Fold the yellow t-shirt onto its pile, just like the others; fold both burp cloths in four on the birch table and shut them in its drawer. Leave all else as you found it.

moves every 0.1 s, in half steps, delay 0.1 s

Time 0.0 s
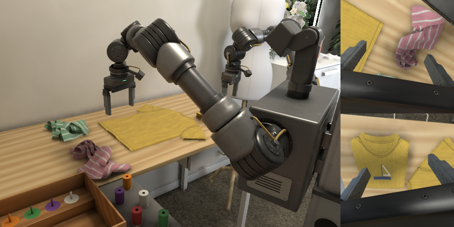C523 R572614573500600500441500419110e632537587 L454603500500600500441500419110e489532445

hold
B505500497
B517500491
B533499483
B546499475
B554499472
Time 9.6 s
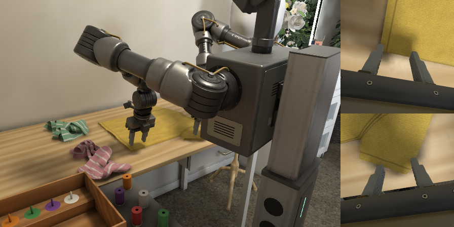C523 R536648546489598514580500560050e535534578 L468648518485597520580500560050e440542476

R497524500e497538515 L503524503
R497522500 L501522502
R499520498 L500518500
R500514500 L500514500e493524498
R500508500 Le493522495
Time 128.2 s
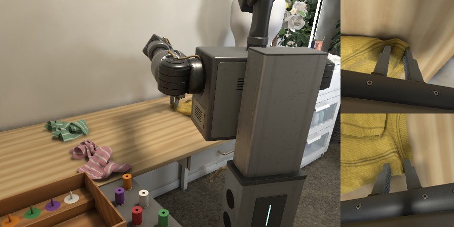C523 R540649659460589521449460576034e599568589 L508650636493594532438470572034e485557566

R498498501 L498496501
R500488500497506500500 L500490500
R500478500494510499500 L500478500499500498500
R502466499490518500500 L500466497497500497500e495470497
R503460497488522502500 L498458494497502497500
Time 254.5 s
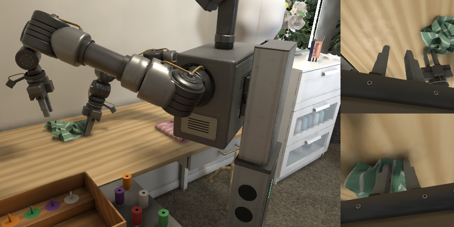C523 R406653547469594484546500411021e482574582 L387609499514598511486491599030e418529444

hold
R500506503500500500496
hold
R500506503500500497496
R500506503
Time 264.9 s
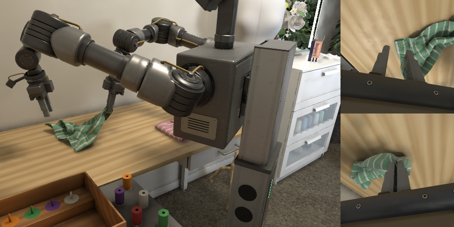C523 R438617532476596486552501415003e489539591 L387609499514598511486491599030e418529444

R530494473500498497500
R528496475
R524496478
R521498481
R514498489
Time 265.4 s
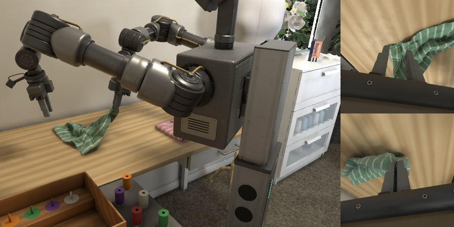C523 R445616526478596486553500415003e488538589 L387609499514598511486491599030e418529444

hold
hold
hold
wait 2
L510504502498496501500
R500500500 L521510507497490500500
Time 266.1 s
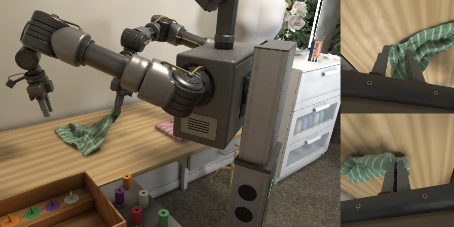C523 R446616525478596486553500415003e488538588 L387609499514598511486491599030e418529444

L530518509497484500500
L537522511497482500500
L540526512496482501500
L544530513496480501500
L545534515496478501500
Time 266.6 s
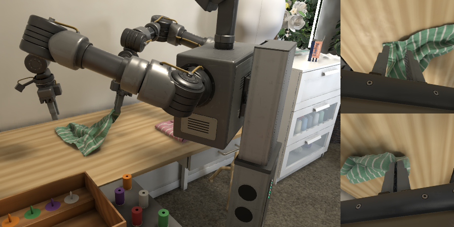C523 R446616525478596486553500415003e488538588 L395614502512599510474494596030e416533442

L548540515497478500500
L547544517497476500500
L545548515497476500500
L540550514496476501500
L537550514494478499500
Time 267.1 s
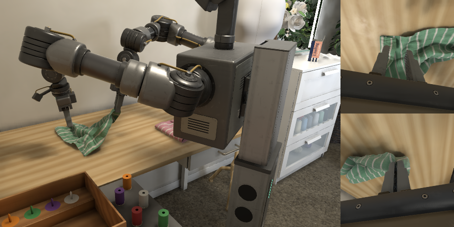C523 R446616525478596486553500415003e488538588 L406624505510599509455496589030e414540442

L534550514496478501500
L530548512497478500500
L525546508497480500500e497528515
L519542508497482500500e497524512
L516536507498484501500e500520516
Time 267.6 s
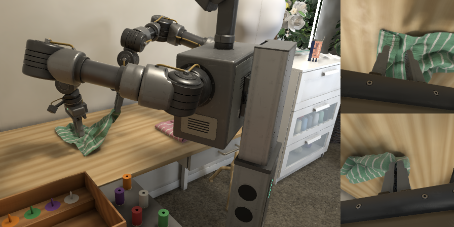C523 R446616525478596486553500415003e488538588 L413636508509599507440500580030e413547446

L512528506498486501500
L508516504
L503506500500496500500
hold
hold
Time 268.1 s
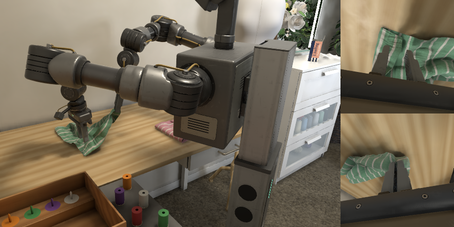C523 R446616525478596486553500415003e488538588 L415641509507599507434500575030e413550447

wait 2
L500502500
L500508500498500501500
L501514502
L503520500498500501500
L503526500498500501500
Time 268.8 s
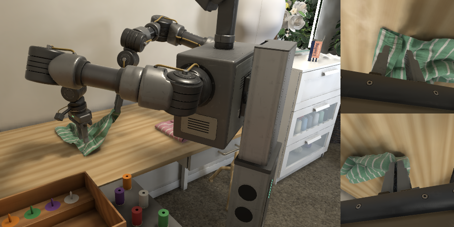C523 R446616525478596486553500415003e488538588 L415642509507600506434500575030e413551448

L503530500497500503500
L503532503497500503500
L503530503498500504500
L501528502498500504500
L503524500
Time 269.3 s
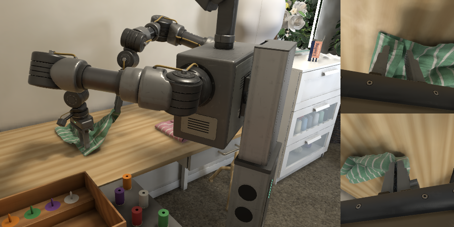C523 R446616526478596486553500415003e488538588 L415649510505600504434500575030e413556451

L503518500498500501500
L501512502
hold
hold
hold
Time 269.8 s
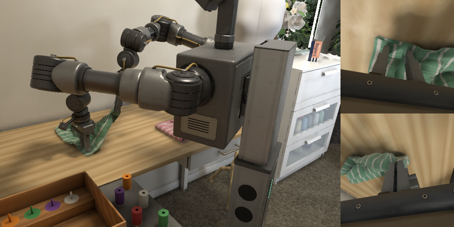C523 R446616525478596486553500415003e488538588 L416653510504600503434500575030e413558452

L502500499500500500494
L503500497500500500490
hold
L502498496500500500490
L502498496
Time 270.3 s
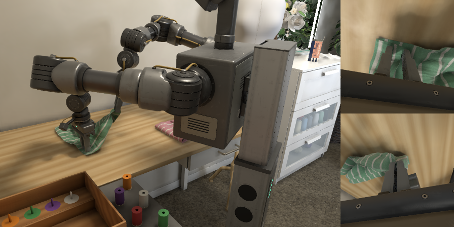C523 R446616525478596486553500415003e488538588 L416653510504600503434500575015e413558452

L502500496500500500497
L503500497
L503500497500500500497
L503500497
L503500497500500500497
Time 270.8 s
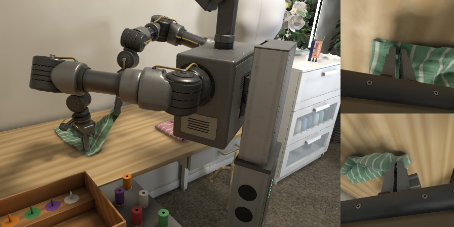C523 R446616525478596486553500415003e488538588 L417653509504600503434500575008e413558451

L503500497
L502502496
hold
L502504496
L502504496500500500490
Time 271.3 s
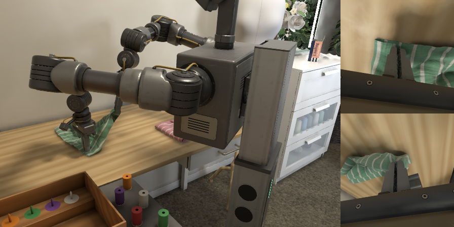C523 R446616525478596486553500415003e488538588 L417652508504600504434500575004e413557450

hold
hold
hold
L500500497
L501492494
L501484492
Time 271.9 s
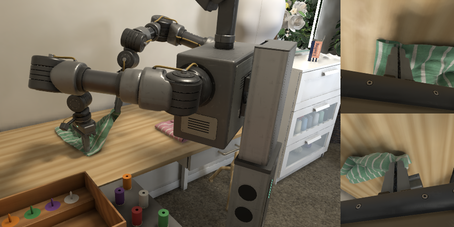C523 R446616525478596486553500415003e488538588 L417652507504600503434500575002e413557450

L501478492
L502472490
L502470490
L501468489
L501470489
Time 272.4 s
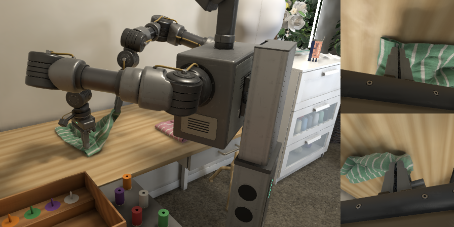C523 R446616525478596486553500415003e488538588 L418645505504600504434500575002e412553447

L503472488
L502474490e502478493
L502476493e502476493
L501482494
L502490496
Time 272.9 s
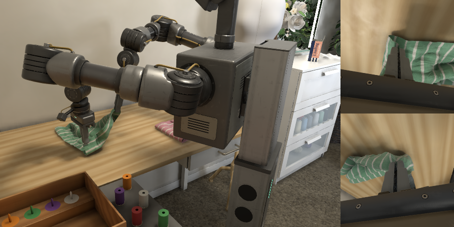C523 R446616525478596486553500415003e488538588 L418640503504600504434500575002e413548444

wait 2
L500500500
hold
R500496500 L500494500
R503490500500498500500 L499484498
R504484502 L499472496
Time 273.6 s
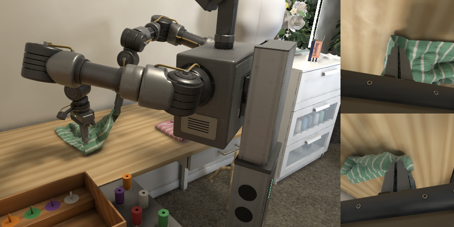C523 R446615525478596486554500416003e488537588 L418638503504600503434500575002e413547443

R507480502e508474501 L499464496500502500500
R507478502e512466498 L499458496e507456497
R507474502e514462499 L499456496e509448495
R508472504500498500500e514466502 L498452494e511452491
R508468504 L496448495
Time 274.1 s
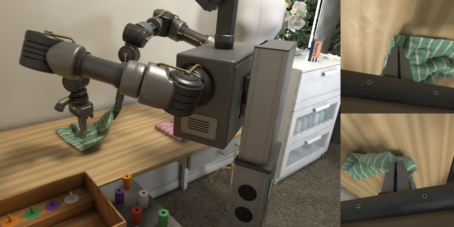C523 R447609526478596486554500416003e491530589 L418628502504600504435500576002e414538442

R509466505 L496442495
R509464505 L497440497499502498500e512458490
R511460507500498500500 L499436498e519442492
R511458507 L499434498500502500500e522440492
R512454508500498500500 L499430498e521446491
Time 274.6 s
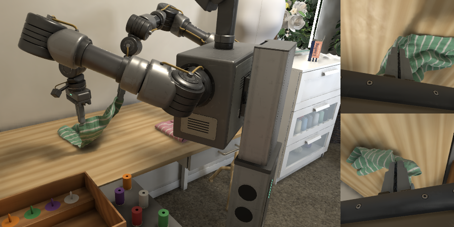C523 R450601527478596486556500417003e494524590 L417614501505600503435500576002e418526439

R512454508 L499430498502502499500e520454489
R510450510500498500500 L497428500e524448491
R512450511 L498428501e530440496
R513446513500498500500e529460507 L500424503e533440499
R516446513500498500500e537450504 L501424504500502500500
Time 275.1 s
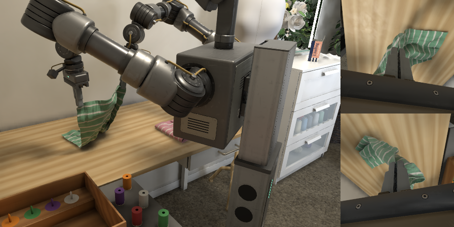C523 R452589530478596485556500417003e500516592 L416597501505600504436500577002e424513438

R513444513e540446502 L501424504
R513444513500498500500e538454503 L499426506e536450507
R511442514 L499426506499502498500e542444510
R514442517500498500500 L500428510e543448512
R514442517500498500500 L502428512500502500500
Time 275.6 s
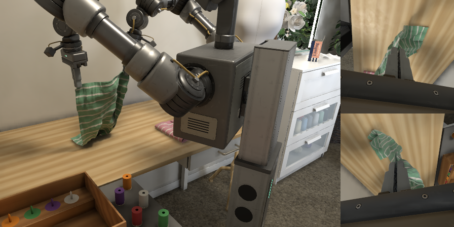C523 R455575533478596485558500418003e509506593 L416579502506600504437500578002e433501439

R514444517 L503432510
R513444516500498500500e542458495 L503434510e544458516
R513446516e545454492 L502436512e547456521
R511444517500498500500e542460492 L503436513502502499500e546460525
R511446517500498500500 L504440515
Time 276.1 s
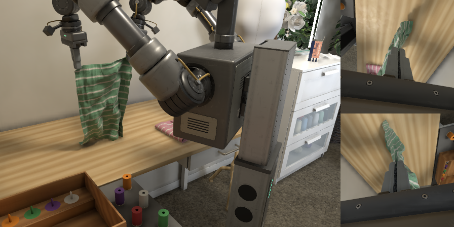C523 R458562537478596485559500419003e518497593 L417563505506600505438500578002e443492444

R509450518 L503446513
R508454517 L500450513
R508456514500498500500e529476492 L502452512500502500500
R510458512e534470488 L503456513
R510460512e534468485 L504460512e541478532
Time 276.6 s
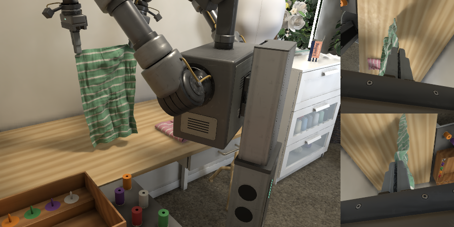C523 R461551541479596484560500420003e525491592 L417551508507600505439500579002e451487451

R508464514 L503464510e541478529
R506470511 L502468509e536484525
R505474509500498500500 L500472510502502499500
R502480506 L501480507
R501488504
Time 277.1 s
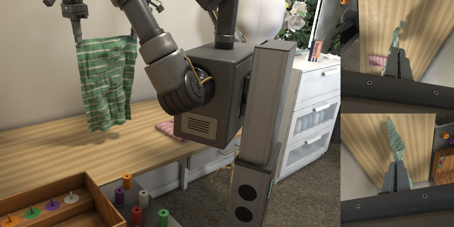C523 R462544544479596484561500421003e530487590 L418543511507600505440500580002e458483457

R501496502 L500496500
hold
hold
hold
hold
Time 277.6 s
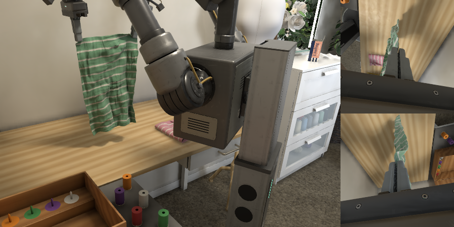C523 R462543544479596484561500421003e531487590 L418543511507600506440500580002e459483457

hold
hold
hold
hold
hold
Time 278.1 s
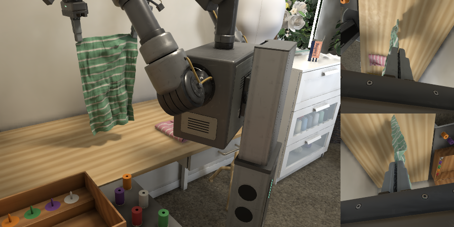C523 R462543544479596484561500421003e531487590 L418543511507600505440500580002e459483457

hold
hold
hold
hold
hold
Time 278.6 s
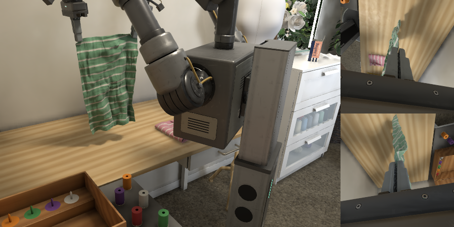C523 R462543544479596484561500421003e531487590 L418543511507600505440500580002e459483457

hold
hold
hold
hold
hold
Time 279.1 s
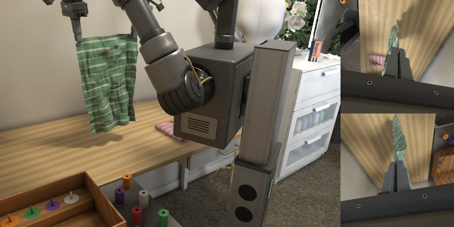C523 R462543544479596484561500421003e531487590 L418543511507600505440500580002e459483457

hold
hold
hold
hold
B499500499
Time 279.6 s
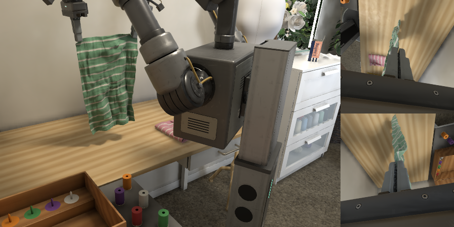C523 R462543544479596484561500421003e531487590 L418543511507600505440500580002e459483457

B492500495
B480500488
B465500483
B452500481
L513492494 B444500475
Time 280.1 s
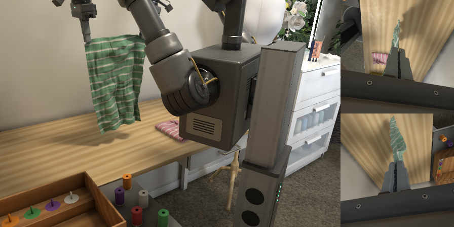C523 R477544544478596485555500417003e549487584 L431543514508600505445500584002e469483457

B439501470
B440500469
R498502504 B444500471
B451500474
B462499478
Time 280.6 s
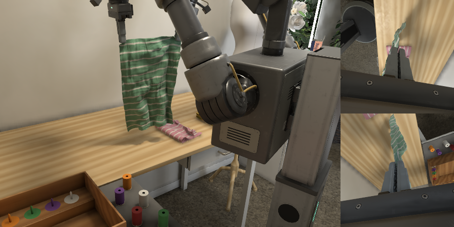C523 R511543535476596488545500411003e586487567 L461543510508600504455500589002e492483450

R497500500 B478499488
R491502502 L491502502
hold
L489506506
hold
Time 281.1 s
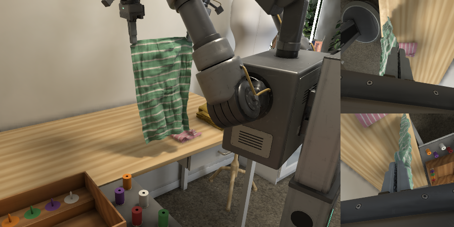C523 R515544533476596488544500410003e592487564 L465543509508600504457500590002e496483448

R507496497500500500500
hold
hold
R496502501
hold
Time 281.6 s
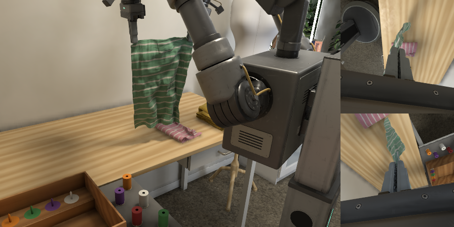C523 R516543533476596489543500410003e593487564 L466543509508600504457500590002e496483449

hold
L503498497
B500500500
R500500497 L500500497
R501498492 L503498488
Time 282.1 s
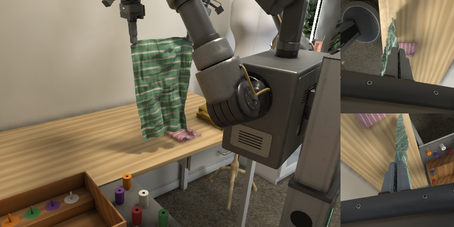C523 R517543533476596489543500410003e593487564 L466543509508600504457500590002e496483449

R502494483499498498500 L507494477499500498500
R504490476 L509490467499498498500
R506490472499498498500 L510490464497498500500
R506490472499498498500 L510490461497498500500
R506490472 L510492461497498500500
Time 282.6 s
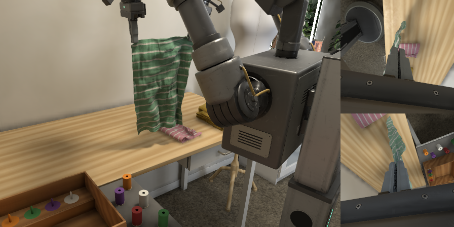C523 R517541527477597488545499411003e592486561 L468541502508600503456501590002e495481442

R505488471499496498500 L512490460497498500500
R507490467497496497500 L512490457497498500500
R508490465 L515488455496498498500
R508490465496498498500 L514490453496496498500
R509490467496496498500 L515490455
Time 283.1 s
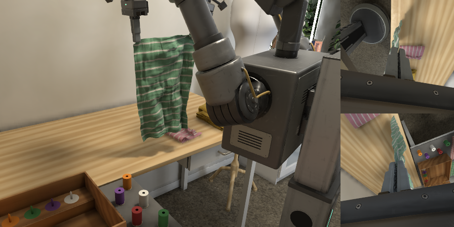C523 R519539520479597486547497412003e591484558 L471539492509600501454504589002e496478433

R509492467497496497500 L515492455496496498500e513486456
R508492465497496497500 L515494455e517484458
R508494465497496497500 L515496455496496498500e516488462
R509496467496494498500 L515496458496498498500
R511500468497494497500 L513500459496496498500
